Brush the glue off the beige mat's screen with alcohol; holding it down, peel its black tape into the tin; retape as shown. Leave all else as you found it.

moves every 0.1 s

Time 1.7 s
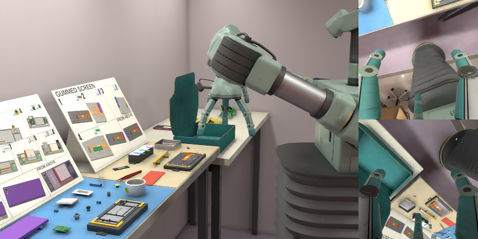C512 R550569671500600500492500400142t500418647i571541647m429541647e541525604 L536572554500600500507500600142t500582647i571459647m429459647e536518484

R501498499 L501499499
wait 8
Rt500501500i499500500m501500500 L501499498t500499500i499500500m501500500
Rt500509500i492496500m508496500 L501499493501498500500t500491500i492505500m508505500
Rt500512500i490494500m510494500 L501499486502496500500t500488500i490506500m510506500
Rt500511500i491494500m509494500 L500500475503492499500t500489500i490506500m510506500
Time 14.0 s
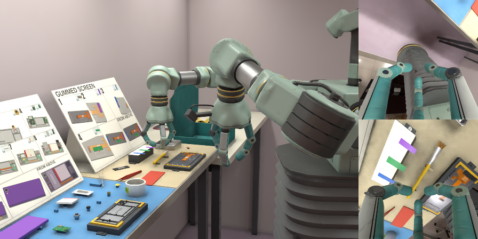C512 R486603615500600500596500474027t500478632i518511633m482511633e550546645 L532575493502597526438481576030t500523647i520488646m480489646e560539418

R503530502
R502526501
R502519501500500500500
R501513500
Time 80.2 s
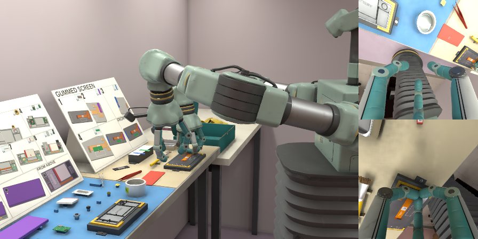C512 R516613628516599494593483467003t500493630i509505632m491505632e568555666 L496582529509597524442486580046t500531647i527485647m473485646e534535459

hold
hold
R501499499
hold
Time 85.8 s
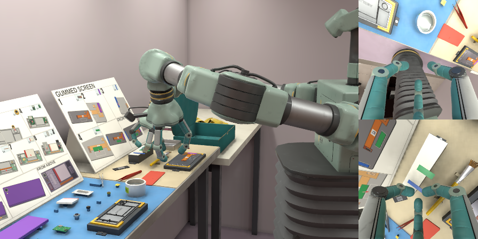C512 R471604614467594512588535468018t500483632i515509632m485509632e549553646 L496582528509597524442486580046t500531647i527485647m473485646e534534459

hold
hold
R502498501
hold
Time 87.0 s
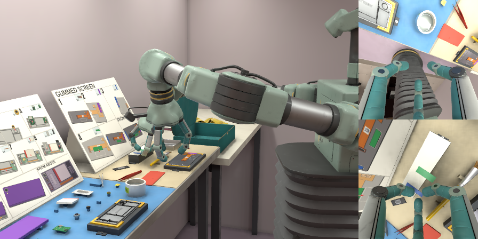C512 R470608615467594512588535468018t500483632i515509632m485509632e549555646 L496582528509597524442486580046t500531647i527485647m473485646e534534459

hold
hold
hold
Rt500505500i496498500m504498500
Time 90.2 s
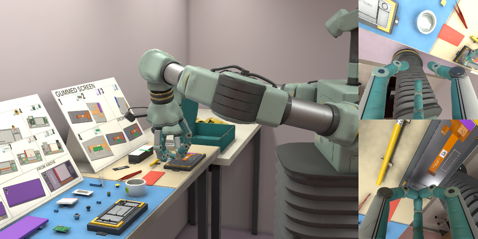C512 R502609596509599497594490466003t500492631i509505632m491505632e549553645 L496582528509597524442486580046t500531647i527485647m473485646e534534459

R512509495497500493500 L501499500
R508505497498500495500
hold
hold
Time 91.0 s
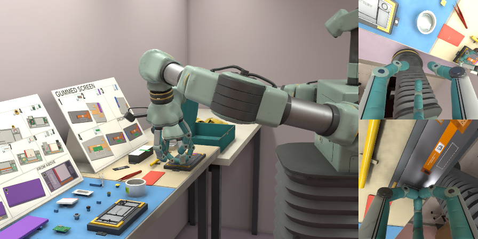C512 R505612594517598494592482466003t500492631i509504632m491505632e548555644 L496582529509597524442486580046t500531647i527485647m473485646e534534459

R502503500m503499499
R501504500
R501504500i498499499
R501503500i497499499
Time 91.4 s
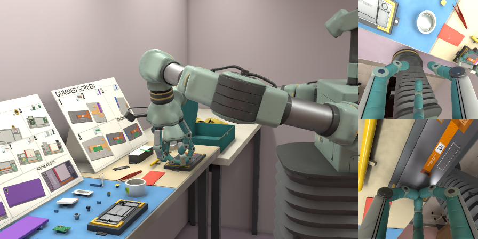C512 R505613594517598494592482466003t500492630i509505632m491505632e548556644 L496582528509597524442486580046t500531647i527485647m473485646e534534459

hold
hold
R501502500
hold
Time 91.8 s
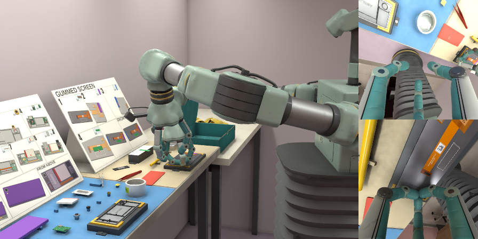C512 R505613594516599494592483466003t500493630i509505632m491505632e548556644 L496582528509597524442486580046t500531647i527485647m473485646e533535459

hold
R501499500500500500500
hold
hold
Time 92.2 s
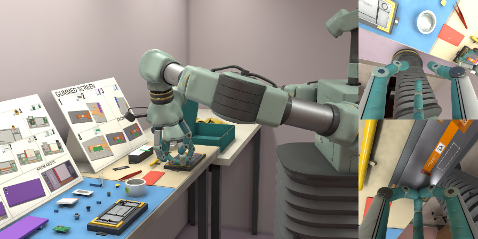C512 R505613594516599495592483466003t500492630i509505632m491505633e548556644 L496582528509597524442486580046t500531647i527485647m473485646e534535459

Rt500500501
hold
Ri497499498
hold
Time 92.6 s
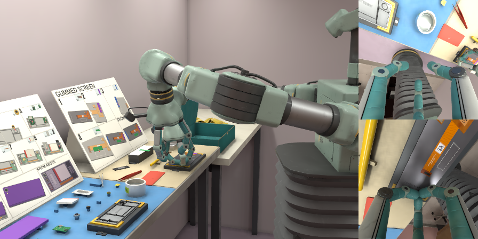C512 R505613594516599495592483466002t500493631i509505633m491505633e548556644 L496582529509597524442486580046t500531647i527485647m473485646e534535459

hold
hold
R502501500t500499501i498500499m502499499
R502502499t500496502i501501500m499501500
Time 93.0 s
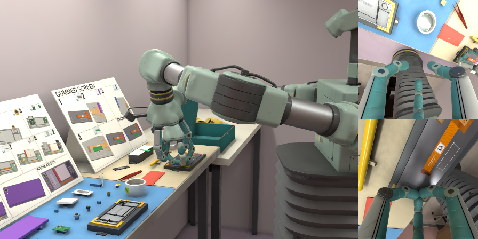C512 R505613594516599495592483466002t500493631i509505633m491505633e548556644 L496582528509597524442486580046t500531647i527485647m473485646e534534459

R503502499t500494502i502502500m497502500
Rt500492502i504503500m496503500
R504501499t500491503i504503500m495504500
Rt500489504i505503500m493505501
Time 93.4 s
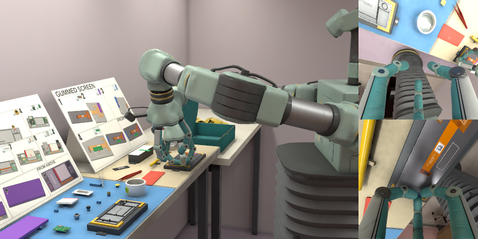C512 R505613594516599495592483465008t500489630i512507632m490505631e549556645 L496582528509597524442486580046t500531647i527485647m473485646e534535459

R504501498t500489504i503502500m493506502
Rt500488504i503502500
R503502499t500489504m499501500
R503501499t500490505
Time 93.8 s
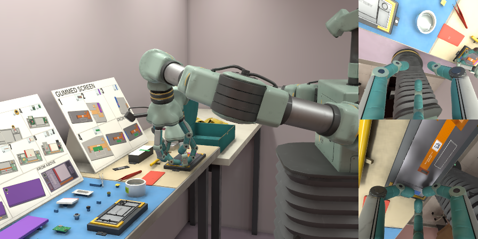C512 R506613594516599495592483465021t500482630i516509632m483510633e549556645 L496582528509597524442486580046t500531647i527485647m473485646e534535459

R503497500
R504493499t500492506
R509493497
R514496495t500496504
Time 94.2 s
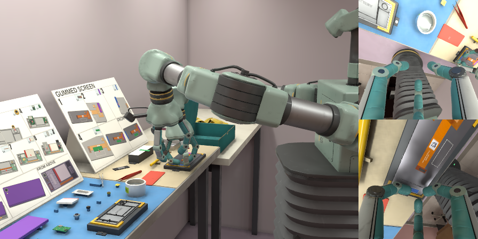C512 R507611594516599495592483465025t500476634i516509632m484510632e549555645 L496582528509597524442486580046t500531647i527485647m473485646e533535459

R514501495t500500502
R509505497t500503500
R501506500t500504500
R496505502t500503500
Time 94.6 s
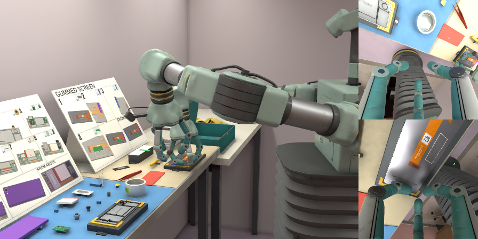C512 R510612592515599495592484466024t500478634i516509632m484510632e550556647 L496582528509597524442486580046t500531647i527485647m473485646e534534459

R493504503t500502500
R492503503t500500501
R490502504
R490501504
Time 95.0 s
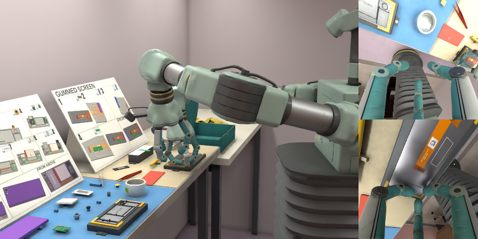C512 R507612594516599494592483466020t500483632i516509632m484510632e549556645 L496582528509597524442486580046t500531647i527485647m473485646e534535459

R490501504
R490501504t500496503
R490501504t500495503
R491501503
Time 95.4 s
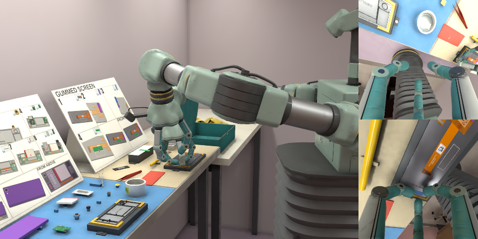C512 R504612595516599494592483466020t500483632i516509632m484510632e548555644 L496582528509597524442486580046t500531647i527485647m473485646e534535459

R495501502
R498501501t500494503
Rt500494504
hold
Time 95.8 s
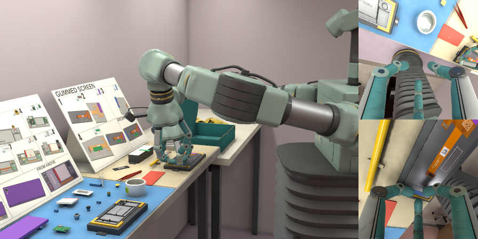C512 R502612595516599494592483466021t500482632i516509632m484510632e548555643 L496582528509597524442486580046t500531647i527485647m473485646e534535459

hold
R499496502
R497491504t500494504
R494481507
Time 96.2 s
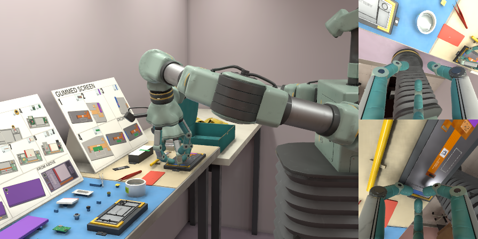C512 R502611596516599495592483466024t500478635i516509632m484510632e548554643 L496582528509597524442486580046t500531647i527485647m473485646e533535459

R490474511500500502500t500499500
R483474519502500507500t500504497
R476481527505500513500
R471490532506500517500
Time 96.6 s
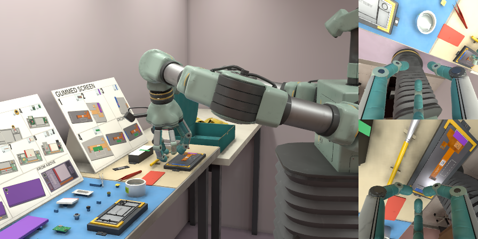C512 R496604602510599497593490465023t500480633i516509632m484510632e549549644 L496582528509597524442486580046t500531647i527485647m473485646e534534459

R469497534507500519500t500502499
R469500535507500520500
R469501534508499521500
R471501532507499520500
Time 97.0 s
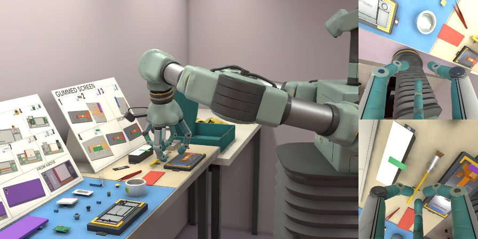C512 R484604615486599505593515466022t500481632i516509632m484510632e552549649 L496582529509597524442486580046t500531647i527485647m473485646e534534459

R475501528506499518500
R481501522505500513500
R487500515504500509500
R493499508502500506500
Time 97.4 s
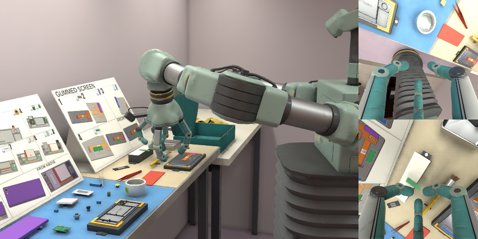C512 R476604623470595511589531468022t500481632i516509632m484510632e555552652 L496582529509597524442486580046t500531647i527485647m473485646e534534459

R498499503501500503500
hold
hold
R500502499
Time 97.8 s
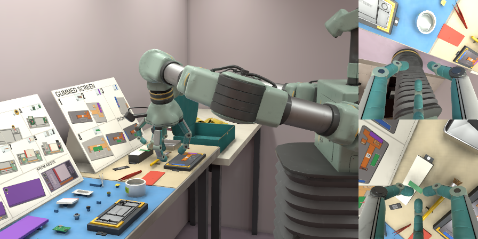C512 R475604624467594512588535468022t500481632i516509632m484510632e555552653 L496582529509597524442486580046t500531647i527485647m473485646e534534459

R499505500
R498508500
R498509500
R499509500
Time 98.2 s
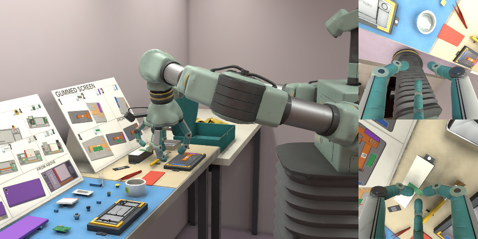C512 R474607625467594512588535468022t500481632i516509632m484510632e555554653 L496582529509597524442486580046t500531647i527485647m473485646e534534459

R499507500
hold
hold
hold
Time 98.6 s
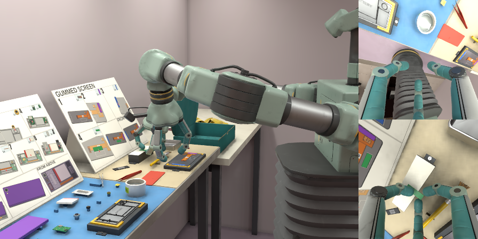C512 R473609625467594512588535468022t500481632i516509632m484510632e554555652 L496582529509597524442486580046t500531647i527485647m473485646e534534459

Rt500504500i497498500m503498500
Ri496498500m504497500
Rt500504500i496498500m504497500
Rt500504500i496498500m504497500
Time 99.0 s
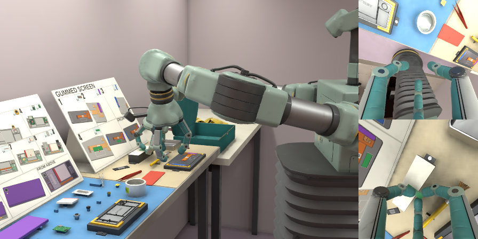C512 R473609625467594512588535468014t500485632i513508632m487508633e554555652 L496582529509597524442486580046t500531647i527485647m473485646e534534459

Rt500504500i496498500m499500500
Rt500499500i500499500m501500500
Rt500501499i497498498m504498498
hold
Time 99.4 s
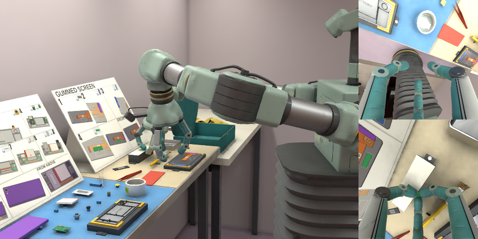C512 R473609625467594512588535468010t500487632i511506632m488507632e554555652 L496582529509597524442486580046t500531647i527485647m473485646e534534459

hold
hold
hold
hold
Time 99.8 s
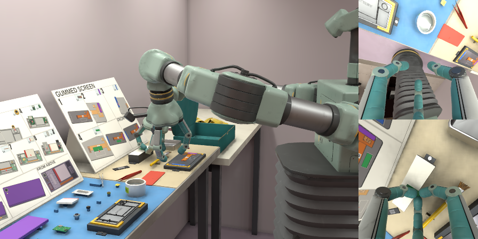C512 R473609625467594512588535468007t500489631i511505632m490505632e554555652 L496582529509597524442486580046t500531647i527485647m473485646e534534459

R501495499
R501492499
R499485500
R499482500500499500500
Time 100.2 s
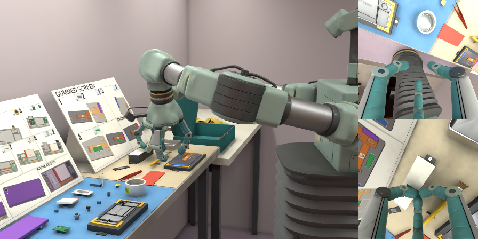C512 R473607625467594512588535468007t500489631i511505632m490505632e554554652 L496582529509597524442486580046t500531647i527485647m473485646e534534459

R505481498501493498500
R513485495501487496500
R519492493502481495500
R523497491502479495500
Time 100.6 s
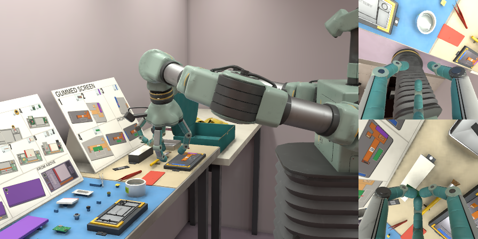C512 R476602623469595509593532480007t500489631i511505632m490505632e555550653 L496582529509597524442486580046t500531647i527485647m473485646e534534459

R525500491502477494500
R525501491502477493500
R525500491502477493500
R525500490502477494500
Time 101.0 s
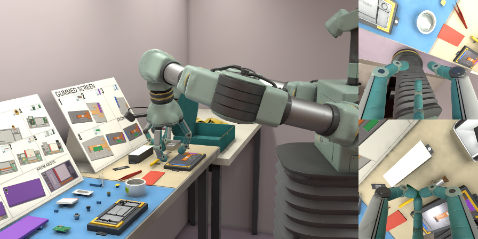C512 R484603620475597504597525507007t500489631i511505632m490505632e559549657 L496582529509597524442486580046t500531647i527485647m473485646e534534459

R525500490502477494500
R525501490502477494500
R525501490502478493500
R525501490502478493500
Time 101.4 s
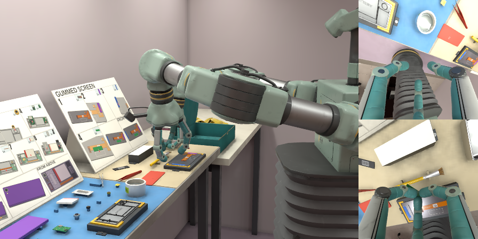C512 R492604617480598500593519531007t500489631i511505632m490505632e561548659 L496582529509597524442486580046t500531647i527485647m473485646e534535459

R524501490502477493500
R524501490502477494500
R524501490502477494500
R525501490502477494500
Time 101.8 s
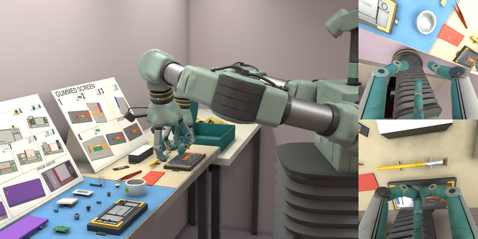C512 R500605614488599498582511556007t500489631i511505632m490505632e562546660 L496582529509597524442486580046t500531647i527485647m473485646e534535459

R525501490503478493500
R524502491503478493500
R522504495504478493500
R519507500506478493500
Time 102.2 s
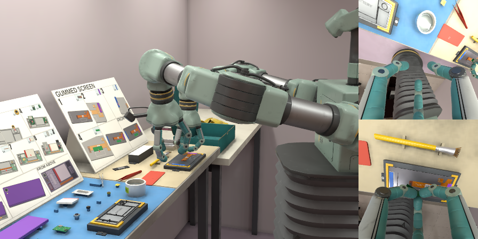C512 R510606611498600500562501579007t500489631i511505632m490505632e562545659 L496582529509597524442486580046t500531647i527485647m473485646e534535459

R515509506508479493500
R511511510510481493500
R508512512510484494500
R506510511509487496500
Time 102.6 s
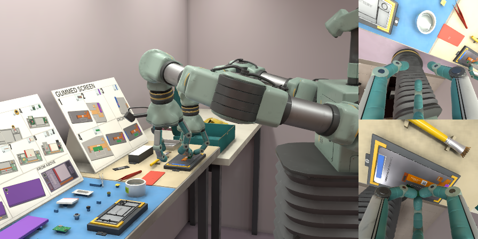C512 R514610614505599511541488591007t500489631i511505632m490505632e561543657 L496582529509597524442486580046t500531647i527485647m473485646e534535459

R504506507506492498500
R503502503503496499500
hold
hold
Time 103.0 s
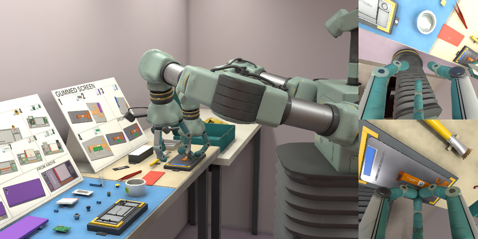C512 R515612616506598517534482593007t500489631i511505632m490505632e560542656 L496582529509597524442486580046t500531647i527485647m473485646e534535459

hold
R501499500500499500500
hold
R500501499
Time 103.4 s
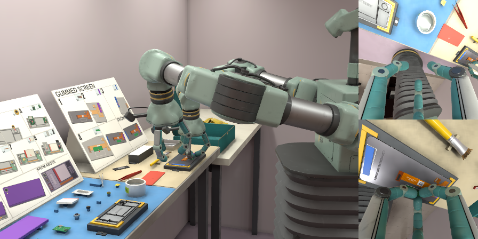C512 R515612616506598517533482593007t500489631i511505632m490505632e560542656 L496582529509597524442486580046t500531647i527485647m473485646e534535459

R500502499
R501504499
R501504500
Rt500500501
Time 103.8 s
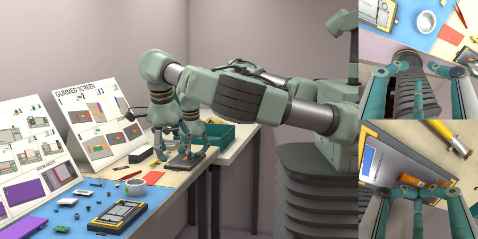C512 R515613616506598516533483593007t500490630i511505632m490505632e560542656 L496582529509597524442486580046t500531647i527485647m473485646e534535459

R501503500
hold
hold
hold
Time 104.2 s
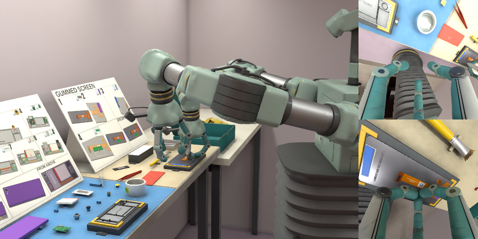C512 R515613616506598516533483593006t500491630i510506632m490506632e560543656 L496582528509597524442486580046t500531647i527485647m473485646e533535459

R501499500500500500500
hold
hold
hold
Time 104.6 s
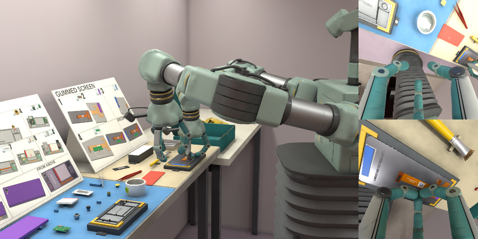C512 R515613616506599516533483593006t500490630i510506632m490506632e560543657 L496582529509597524442486580046t500531647i527485647m473485646e533535459

hold
hold
hold
hold
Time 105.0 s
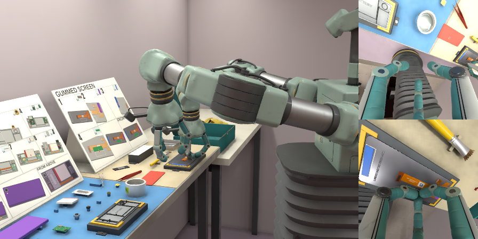C512 R515613616506599516533483593006t500490630i510506632m490506632e560543657 L496582529509597524442486580046t500531647i527485647m473485646e533535459

hold
hold
hold
hold
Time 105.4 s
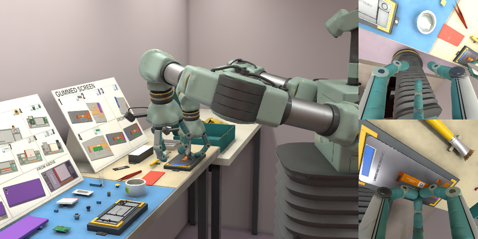C512 R515613616506599516533483593006t500490630i510506632m490506632e560543657 L496582529509597524442486580046t500531647i527485647m473485646e534535459

hold
Ri498499499m502499499
Rt500497502i500501500m500501500
R501500500t500496502i502501500m498501500
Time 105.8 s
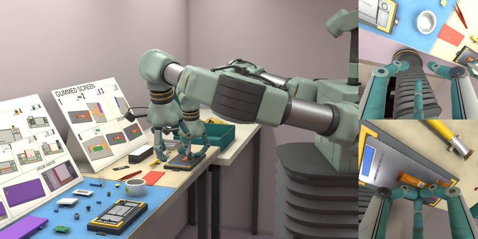C512 R515613616506599516533483593006t500490630i510506632m490506632e560543657 L496582529509597524442486580046t500531647i527485647m473485646e534535459

R502502501t500494502i503502500m497502500
R502502502t500492503i505503500m495503500
R502501503t500491504i505504501
R502501503t500488505i507506502m497502501
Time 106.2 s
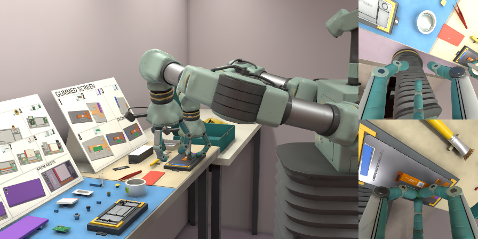C512 R515613616505599516533483593011t500488629i512505631m486508632e560543657 L496582528509597524442486580046t500531647i527485647m473485646e534535459

R502501503t500488505i508507502m498502500
R502502502t500486505i505504501m497502500
R502502502t500487505i502501500
R501499501t500488506i499499500
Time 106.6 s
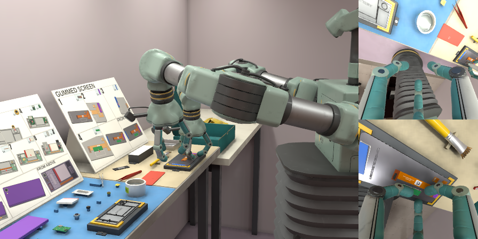C512 R515613618505599516533483593026t500480630i519511633m483510632e561543658 L496582529509597524442486580046t500531647i527485647m473485646e533535459

R501496501
R502494503t500491506
R504494507t500494505
R506497510
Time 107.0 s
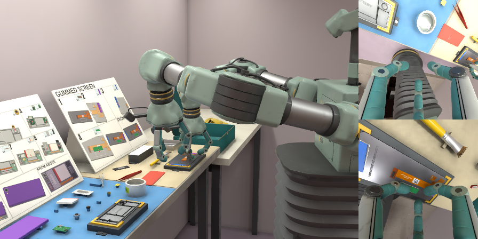C512 R516611619505599516533483593030t500472635i518510633m482510632e562542659 L496582529509597524442486580046t500531647i527485647m473485646e533535459

R506500512t500500502
R505504510t500503500
R503506506t500504500
R501506500t500505499
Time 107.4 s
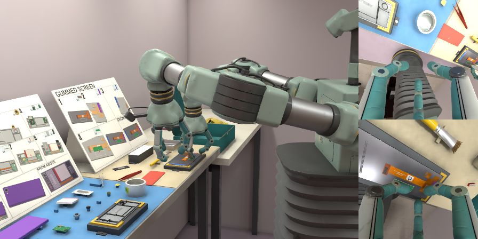C512 R517611622505599516533483593029t500473635i518510633m482510632e564542661 L496582528509597524442486580046t500531647i527485647m473485646e534535459

R500505496t500504500
R499504493t500503500
R498503492
R498502491
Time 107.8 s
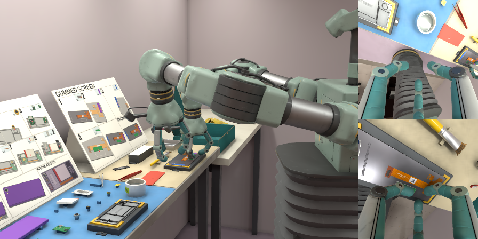C512 R516612620505599516533483593024t500482632i518510633m482510632e563542659 L496582529509597524442486580046t500531647i527485647m473485646e533535459

R498501490
R498501489t500496503
R498501489t500495503
R498501490t500494503
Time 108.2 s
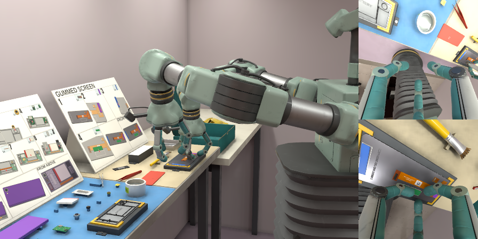C512 R515612617505599516533483593023t500483631i518510633m482510632e561542657 L496582529509597524442486580046t500531647i527485647m473485646e533535459

R498501491
R499501493t500493503
Rt500494504
Rt500494504
